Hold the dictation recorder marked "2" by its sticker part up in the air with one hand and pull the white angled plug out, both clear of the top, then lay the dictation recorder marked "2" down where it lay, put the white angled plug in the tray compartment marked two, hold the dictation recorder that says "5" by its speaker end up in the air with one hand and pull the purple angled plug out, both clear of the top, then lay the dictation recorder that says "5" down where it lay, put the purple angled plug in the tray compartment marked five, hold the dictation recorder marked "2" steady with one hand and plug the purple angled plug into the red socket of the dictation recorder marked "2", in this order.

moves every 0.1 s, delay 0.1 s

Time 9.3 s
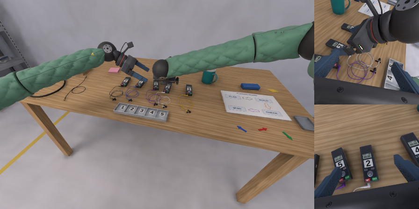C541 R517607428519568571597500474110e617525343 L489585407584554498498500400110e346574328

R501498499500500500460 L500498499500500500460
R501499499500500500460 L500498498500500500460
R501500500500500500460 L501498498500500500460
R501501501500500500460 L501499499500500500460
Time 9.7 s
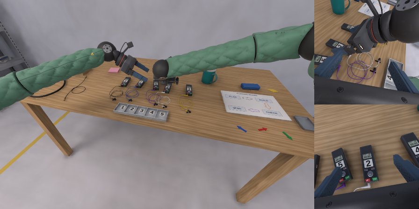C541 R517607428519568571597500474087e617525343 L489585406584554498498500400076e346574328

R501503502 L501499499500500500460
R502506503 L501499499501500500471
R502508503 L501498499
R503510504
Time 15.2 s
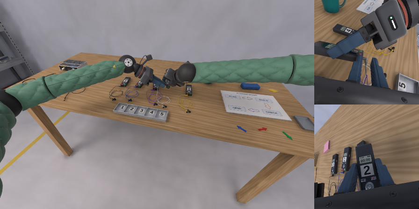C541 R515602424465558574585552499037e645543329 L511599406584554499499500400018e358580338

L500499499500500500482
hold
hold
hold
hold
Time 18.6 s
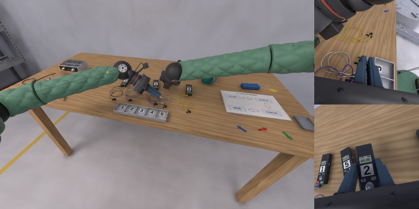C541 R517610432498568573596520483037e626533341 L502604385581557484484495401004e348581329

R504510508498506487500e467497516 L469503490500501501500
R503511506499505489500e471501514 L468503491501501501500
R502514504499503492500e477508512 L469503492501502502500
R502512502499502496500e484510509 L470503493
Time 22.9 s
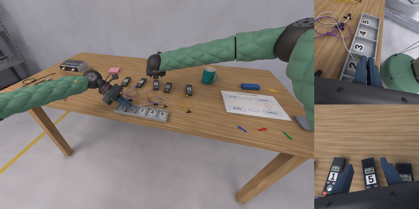C541 R500606447501568573600500499057e605528349 L468614377577561481479496402004e329580305

L501507500
L501505499
L501503499
L500500499
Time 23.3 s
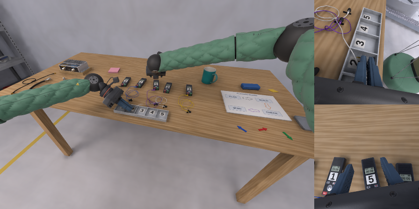C541 R500606447501568573600500499057e605528349 L468618377577560480478495403004e330582305

L500499499500500500512
hold
hold
hold
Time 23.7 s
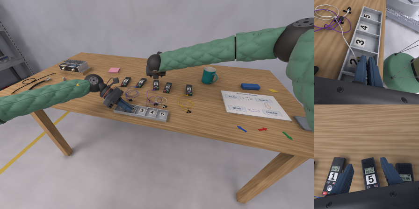C541 R500606447501568573600500499057e605528349 L468619377577560480478495403015e329582305

hold
hold
L500497499
L496492500e501497502
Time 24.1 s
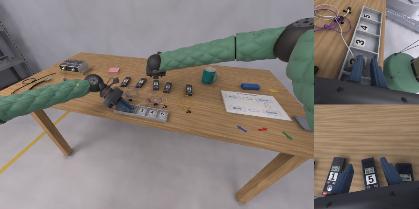C541 R500606447501568573600500499057e605528349 L468619377577560480478495403016e329582305

L491486502e499494500
L487475503e497492498
L488467504e498491500
L495460511501496500500
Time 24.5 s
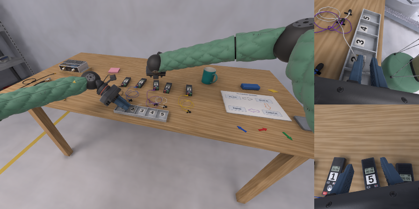C541 R500607447501568573600500499057e605528349 L464614378577560480478495402016e328579304

L504459520501492499500
L514463530502487498500
R501499499 L521472536502484498500
L526475539502482497500
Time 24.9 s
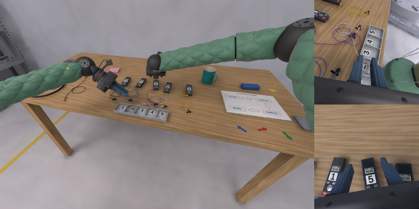C541 R500606447501568573600500499057e605528349 L466596388580559492492497400016e330574308

L526476539502482497500e516493524
L523478534502484497500
L518481527502486497500
L513487518501490498500
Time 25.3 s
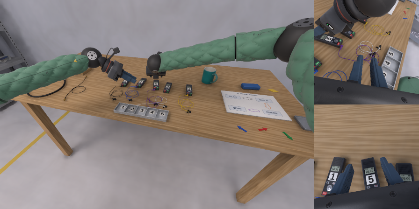C541 R500607447501568573600500499057e605528349 L475587404582556512515499401016e335570316

L508492511501494499500
L505496505
L502498501
hold
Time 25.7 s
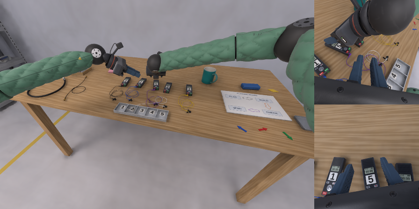C541 R500606447501568573600500499057e605528349 L478585408582554519523500403016e336570318

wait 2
L501498499
R500501500
R500505503
R501512507
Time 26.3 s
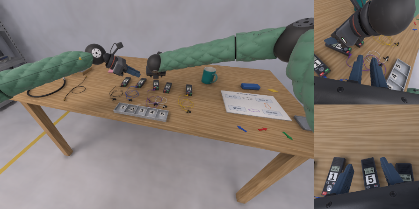C541 R499607447501568573600500499057e605529349 L478585408582554519523500403016e336570318

R501517511
R501519512e487518508
R500517511e487516507
R500514508e489516506
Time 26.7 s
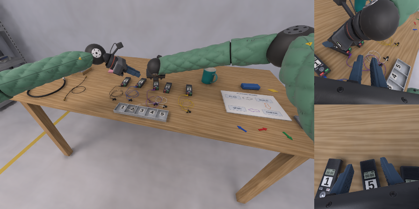C541 R499614451501568573600500499057e603533351 L478585408582554519523500403016e336570318

R500511506500499500500e491515505
R501507505
R501504502
R501501500
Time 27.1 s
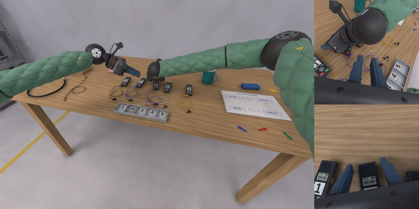C541 R499620455500568573600500500057e600537352 L478585408582554519523500403016e336570318

hold
R501498499500500500460
R501499499500500500460
R501499499500500500460
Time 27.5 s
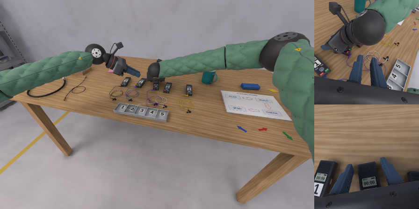C541 R499620455500568573600500500053e600537352 L478585408582554519523500403016e336570318

R501498499500500500460
R501498499500500500490
R501498499500500500490
R501497499500500501490
R500491497500499503500 L503500499
R499485494500498506500 L505501500
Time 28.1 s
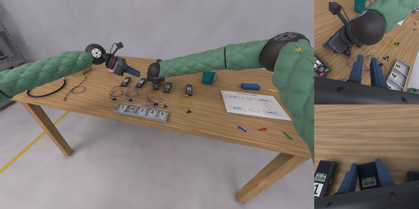C541 R499620455500568573600500500037e601537352 L478585408582554519523500403016e336570318

R499480491499496511500 L509504501
R498479488498494514500e523505493 L512506502
R498480487498493516500e525507492 L516509502
R497483487498493516500 L519510503
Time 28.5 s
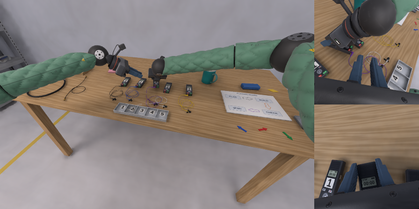C541 R499614452487569572599514505037e609537349 L481587409582554519523500403016e338571320

R498486487498493516500 L520511504500499500500
R498485487498493516500 L519511504
R498485486498493516500 L517509502
R498485486498494516500e519514492 L514507502
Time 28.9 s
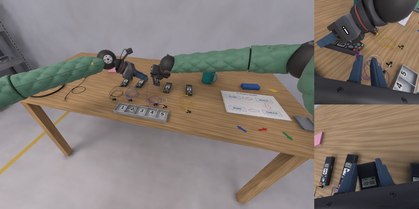C541 R497607446462564567591539514037e624543343 L489593411582554520524500403016e344573326

R498488489499495513500e512511495 L510504501
R498491492499496509500 L506502500
R500495495500497505500
R501497497500499502500
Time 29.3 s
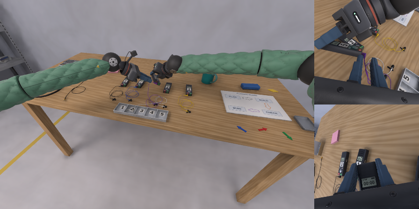C541 R496603443448558563583553519037e629545341 L493595412582554520524500403016e345574327

hold
L501498499
hold
hold
hold
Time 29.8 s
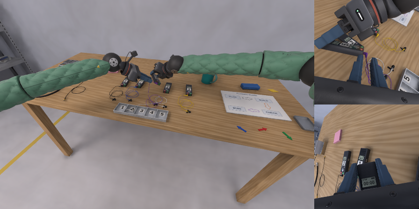C541 R496603443447557562582554520037e630545340 L493595412582554520524500403016e345574328

R499499499
hold
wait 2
R501498498 L501499499
L504501500
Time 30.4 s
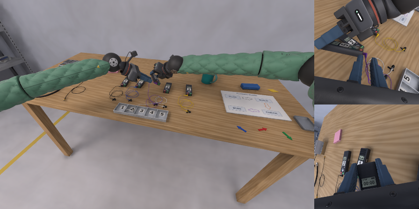C541 R496603443447557562582554520037e629546341 L493595412582554520524500403016e345574328

L507504501
L510505502499500500500
L511505502
L510504501
